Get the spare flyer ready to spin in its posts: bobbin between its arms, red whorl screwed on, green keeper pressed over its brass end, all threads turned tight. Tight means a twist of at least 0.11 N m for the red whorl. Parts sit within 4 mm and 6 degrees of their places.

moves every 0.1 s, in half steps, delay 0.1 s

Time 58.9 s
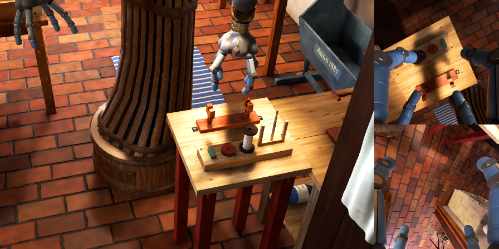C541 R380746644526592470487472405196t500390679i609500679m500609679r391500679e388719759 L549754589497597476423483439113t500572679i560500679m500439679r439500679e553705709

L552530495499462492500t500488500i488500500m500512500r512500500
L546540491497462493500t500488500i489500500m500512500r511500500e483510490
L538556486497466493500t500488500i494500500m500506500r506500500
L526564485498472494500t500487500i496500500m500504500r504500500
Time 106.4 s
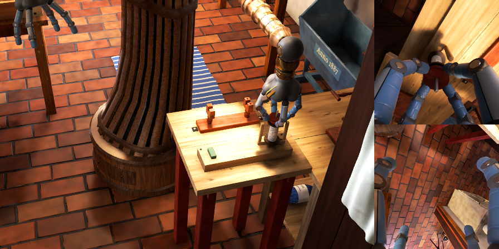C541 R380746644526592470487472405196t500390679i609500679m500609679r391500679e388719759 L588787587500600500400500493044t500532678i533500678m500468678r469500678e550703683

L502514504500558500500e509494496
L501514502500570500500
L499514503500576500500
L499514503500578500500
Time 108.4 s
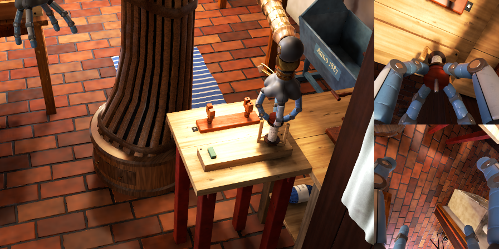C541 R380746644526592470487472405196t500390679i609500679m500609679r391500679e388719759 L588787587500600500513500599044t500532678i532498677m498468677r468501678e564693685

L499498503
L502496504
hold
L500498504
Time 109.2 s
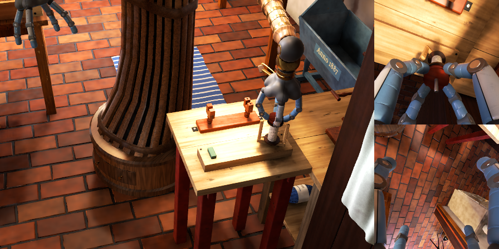C541 R380746644526592470487472405196t500390679i609500679m500609679r391500679e388719759 L588787587500600500514500599044t500532678i532499678m499468678r469500678e564693686

Lt500491497i495499498m499518493r506501498
Lt500522507i539500509m500481507r461501509
Lt500558506i582500500m500442506r408500495
Lt500570501i605501480m501428502r402499486
Lt500545497m501450497r432499478
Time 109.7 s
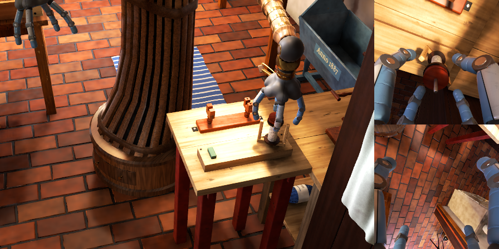C541 R380746644526592470487472405196t500390679i609500679m500609679r391500679e388719759 L588787587500600500514500599117t500571686i587499686m499435686r409501685e564693686

Lt500524494m501469493r471500484
Lt500511496i514500489r484500489
Lt500509497m500491497r488500490
Lt500505498
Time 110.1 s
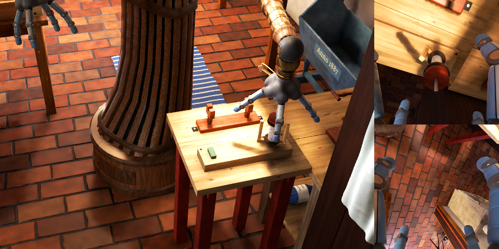C541 R380746644526592470487472405196t500390679i609500679m500609679r391500679e388719759 L588787587500600500514500599195t500608680i644500660m500392680r360500663e564693686

hold
L499496503500496500500t500491500m500504500
L499494503500486500500t500486500m500509500
L499494503500474500500t500487500m500511500
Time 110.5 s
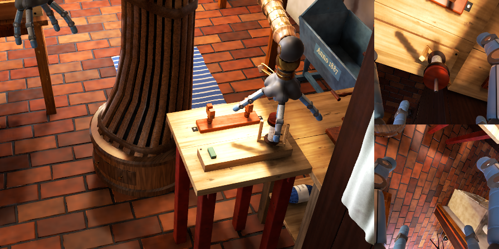C541 R380746644526592470487472405196t500390679i609500679m500609679r391500679e388719759 L588786587500600500509500600188t500603679i646500658m500395679r354500657e564693686

L499492503500456500500t500491500m500511500
L499490503500442500500t500495500m500510500e481516495
L500490504498436505500t500496500m500510500e478518499
L500492504493436514500t500495500m500510500
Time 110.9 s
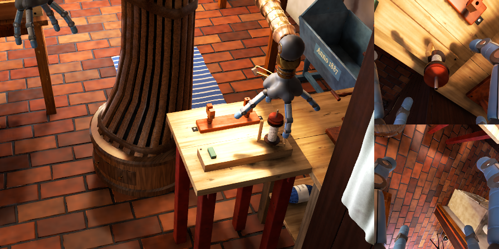C541 R380746644526592470487472405196t500390679i609500679m500609679r391500679e388719759 L588785587499600500475500597167t500593679i646500658m500407679r354500657e562695686

L502496506488438522500t500493500m500511500
L504502509481440527500t500492500m500511500
L505506511477442527500t500492500m500511500
L502508510471444525500t500493500m500510500
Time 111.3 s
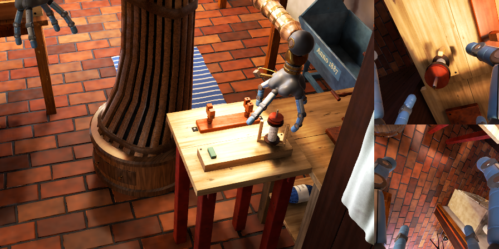C541 R380746644526592470487472405196t500390679i609500679m500609679r391500679e388719759 L588785587485598485433501574145t500585679i646500658m500420679r354500657e557700691

L499512509468444522500t500493500m500504500e429550549
L498518510465444521500t500493500m500504500e411556546
L496522510464444517500t500492500e397554543
L496526510459452515500t500501500m500507499r501500501e397546539
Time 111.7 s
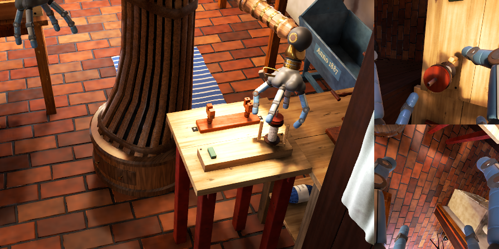C541 R380746644526592470487472405196t500390679i609500679m500609679r391500679e388719759 L588789587483585451406500533127t500575679i646500658m500428679r354500657e537714704

L496534510452472514500t500501500m500500499r499500500e429528532
L499540509450490510500t500500499m500501500e468512522
L503534507459496506500t500489499i498500502m500512499r504500503e496500512
L503522507474498505500t500498500i500500499m500499500r501500501e512496508
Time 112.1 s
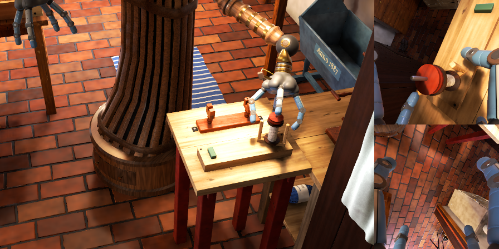C541 R380746644526592470487472405196t500390679i609500679m500609679r391500679e388719759 L588795588484564425402499520125t500574679i646500658m500430679r353500657e527717708

L502510506487500501500t500499500
L500502504496502500500i502500498
Li503500497
Li503500497
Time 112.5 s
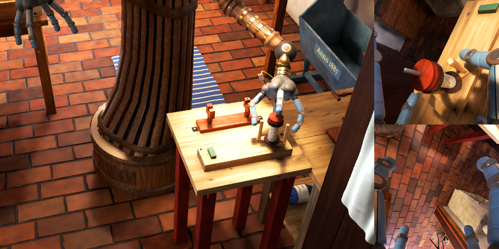C541 R380746644526592470487472405196t500390679i609500679m500609679r391500679e388719759 L588797588484557420402500520122t500571678i642500661m500429679r354500658e528717709

Lt500497500i504500496m500504500
Lt500495500m500505500
Lm500505500
Lt500495500m500505500
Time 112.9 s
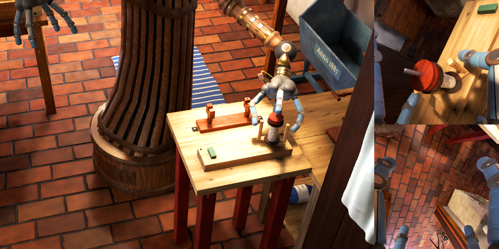C541 R380746644526592470487472405196t500390679i609500679m500609679r391500679e388719759 L588797588483557420402500520115t500568678i641500662m500433679r354500658e528717709

Lt500495500m500505500
Lt500495500m500505500
Lt500495500m500505500
Lt500496500m500505500
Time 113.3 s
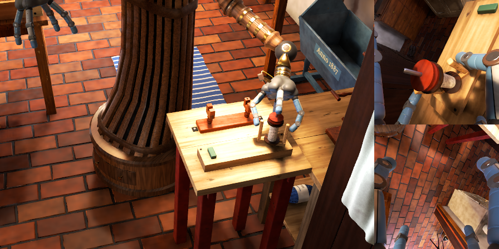C541 R380746644526592470487472405196t500390679i609500679m500609679r391500679e388719759 L588797588483557420402500520103t500561679i641500662m500439679r354500658e528717709

Lt500496500m500505500
Lt500494499i504500496m500509498r501500501
Lt500484496i501500499m500524494r504500503
Lt500474492i497500502m500537487r508500507
L499492503t500473492i494500504m500539487r508500506
L499478503t500472491i494500504m500540486r508500506
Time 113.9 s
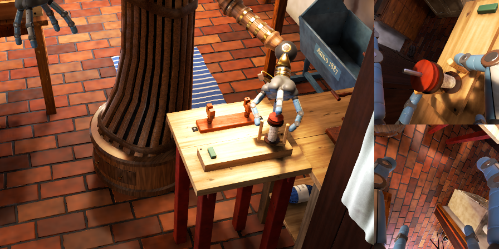C541 R380746644526592470487472405196t500390679i609500679m500609679r391500679e388719759 L588797588483558420402500520097t500559678i636500666m500442678r359500662e528717710

L499464503i497500502r508500506
L500452504i500499500r508500505
L498446505501500497500i502500499r508500505
L489444509508506492500r508500505
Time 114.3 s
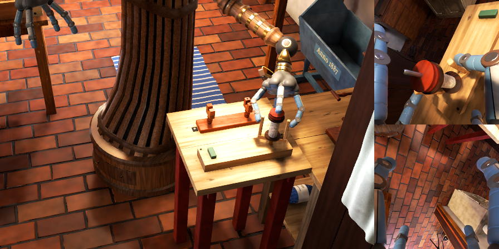C541 R380746644526592470487472405196t500390679i609500679m500609679r391500679e388719759 L588791588484558420402500520097t500558678i627500672m500442678r368500668e526718711

L478446516514512488500r508500505
L469452524523518477500i501500499r508500504
L457460527531524470500e459510489
L454466530534526468500
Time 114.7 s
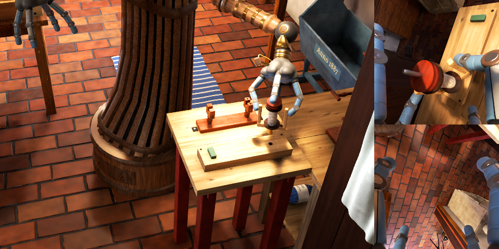C541 R380746644526592470487472405196t500390679i609500679m500609679r391500679e388719759 L583779592485570431405510531097t500558678i629500671m499442678r379500675e515720711

L454472530536524467500i497500502m501539486r504500502
L455480532536524467500
L454488530536526467500
L454496530536526467500
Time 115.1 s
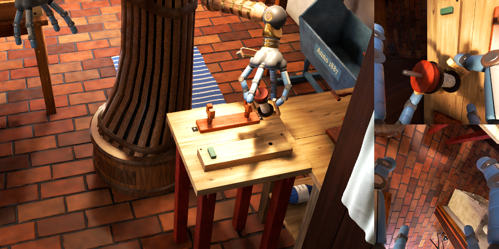C541 R380746644526592470487472405196t500390679i609500679m500609679r391500679e388719759 L574775598493587451415521549097t500558678i627500672m500442678r383500677e507722708

L452502531539526469500
L450506532538524467500e435500475
L450512532536524467500e419498473
L446516531538526467500e421494481
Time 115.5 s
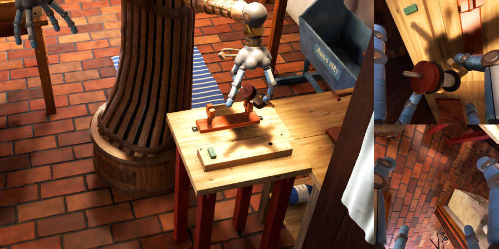C541 R380746644526592470487472405196t500390679i609500679m500609679r391500679e388719759 L566776605509597476432524569097t500558678i626500673m500442678r384500677e494722702

L449520532538526467500e430492493
L447526533538524467500e434492504
L447530535538524467500e440492512
L447534535536526467500e448492520
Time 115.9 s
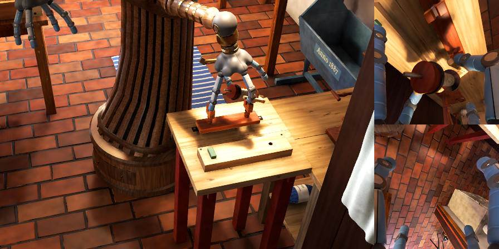C541 R380746644526592470487472405196t500390679i609500679m500609679r391500679e388719759 L555780613530595499452517586097t500558678i626500673m501442678r384500677e475720700

L449536534534524468500e460494523
L460538528526518474500
L471538519519512483500
L486532512511506491500
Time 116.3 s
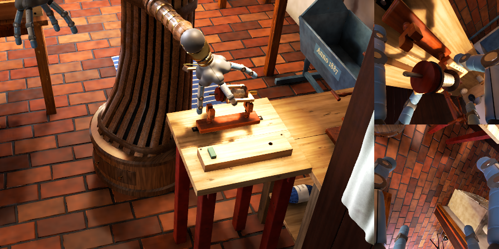C541 R380746644526592470487472405196t500390679i609500679m500609679r391500679e388719759 L546788619552585513469504595097t500558678i626500673m501442678r384500677e465719704

L495524504
L500512504
hold
hold
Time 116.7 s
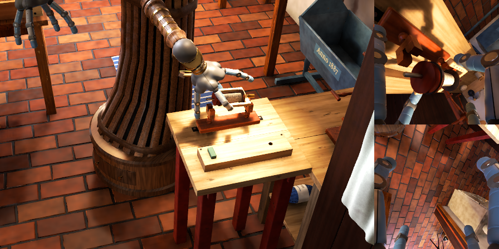C541 R380746644526592470487472405196t500390679i609500679m500609679r391500679e388719759 L545794621556582516472500596097t500558678i626500673m501442678r384500677e465719705

Li504500497m498539486
Li505500496
Li505500496
L501498502i505500496
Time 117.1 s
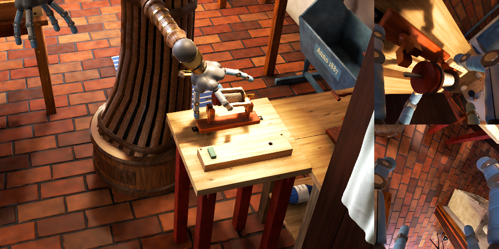C541 R380746644526592470487472405196t500390679i609500679m500609679r391500679e388719759 L544793621555582516472501596097t500558678i629500671m501442678r384500677e465719705

Li505500496
Li505500496
Li505500495m500539486
Li505500495
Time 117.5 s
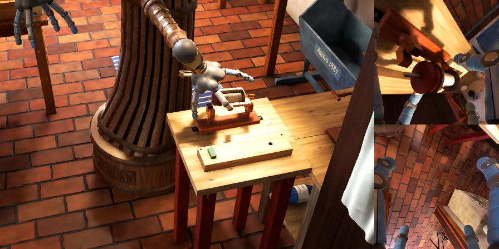C541 R380746644526592470487472405196t500390679i609500679m500609679r391500679e388719759 L545794621555582516472500596097t500558678i634500667m500442678r384500677e465719705

hold
hold
L499500503502500495500
L501504502502500490500
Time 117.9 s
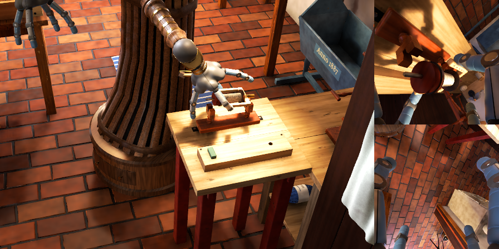C541 R380746644526592470487472405196t500390679i609500679m500609679r391500679e388719759 L545794621556582516472500596097t500558678i639500662m501442678r384500677e466719704

L501512502504500488500
L499518503504500490500
L499524503
L499526503499500498500
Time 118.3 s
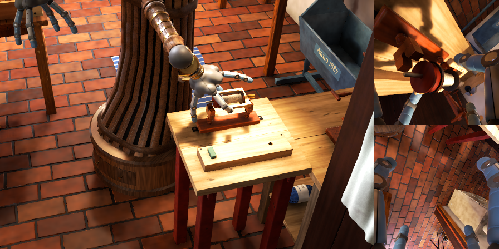C541 R380746644526592470487472405196t500390679i609500679m500609679r391500679e388719759 L545796621561577518472500596097t500558678i639500662m501442678r384500677e468719704

L502526504498500501500
L499522503497500503500
L499518503499500507500e514502498
L499514503498500510500e513502499
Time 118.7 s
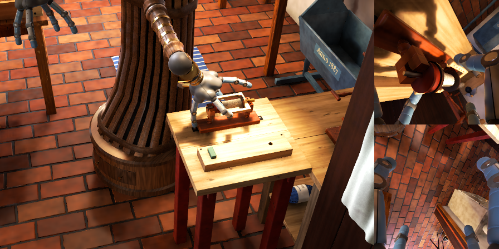C541 R380746644526592470487472405196t500390679i609500679m500609679r391500679e388719759 L545803621561577518472500596097t500558678i639500662m501442678r384500677e470720703

L502510504496500510500
L502508504497500508500
L501502502498500505500
L499498503
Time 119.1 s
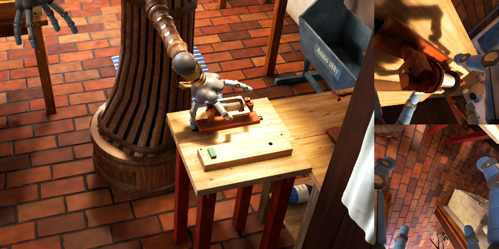C541 R380746644526592470487472405196t500390679i609500679m500609679r391500679e388719759 L545806621556581517471500596097t500558678i639500662m501442678r384500677e471720703

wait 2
L499498503t500479494i501500499m500530491
Lt500493498m500511498
Lt500501500i500500501m500499500
Lt500501500i499500501m500499500
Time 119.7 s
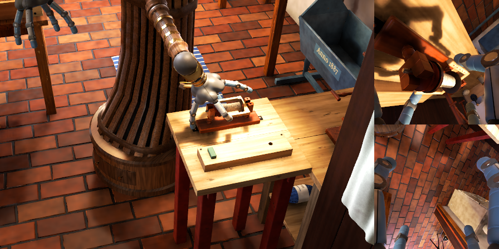C541 R380746644526592470487472405196t500390679i609500679m500609679r391500679e388719759 L545806621555582516471500596099t500559678i639500661m501441678r384500677e471720703

Lt500501500m500498500
Lt500502500m500498500
Lt500505500i502500499m500495500r494500497
Lt500508500i504500498m499493500r483500491
Lt500506500r483500490
Li503500498r484500489
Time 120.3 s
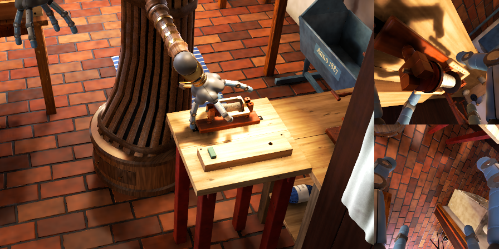C541 R380746644526592470487472405196t500390679i609500679m500609679r391500679e388719759 L545806621555582516471500596113t500567678i642500660m501434678r374500672e471720703

L500496504i503500498r487500490
L497482503t500500501i503500498r488500491
L494466500r492500494
L488450496r496500496
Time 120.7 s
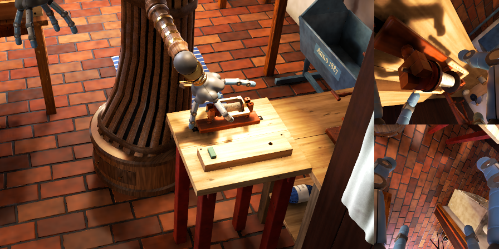C541 R380746644526592470487472405196t500390679i609500679m500609679r391500679e388719759 L545805621555582516471500596117t500569678i645500658m500432678r359500661e470720703

L487442490499500503500
L487454473498500510500r499500499
L490472454495500515500e556510479
L491482447494500518500e589514480
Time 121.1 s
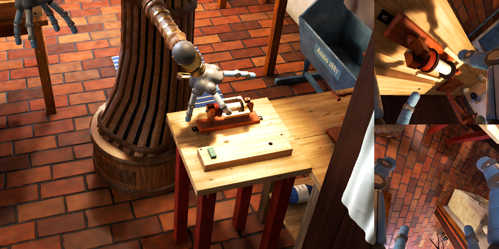C541 R380746644526592470487472405196t500390679i609500679m500609679r391500679e388719759 L542794617552584515472500596117t500568679i646500658m500432678r355500658e468719703

L496490458495500515500e580510484
L496496476496500512500e542504482
L494498481496500512500e498498475
L493496477496502510500e467492464
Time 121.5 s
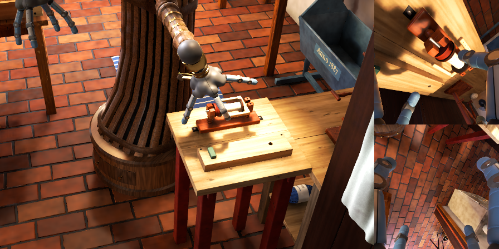C541 R381746644525592470487472405196t500390679i609500679m500609679r391500679e388719759 L540792607542590513471500596117t500568679i646500658m500432678r354500658e481721697

L494494474495502509500e455486456
L494494474497500508500e457484455
L497496471496500510500e456482447
L495494457494500516500e452472427
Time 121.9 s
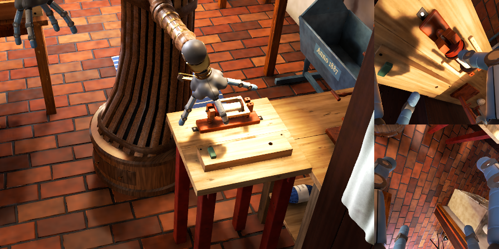C541 R380746644526592470487472405196t500390679i609500679m500609679r391500679e388719759 L538792601536593511472500596117t500568679i646500658m500432678r354500658e474719690

L490492441493500520500
L486490430493500525500
L485488424489500526500
L486492421489500526500
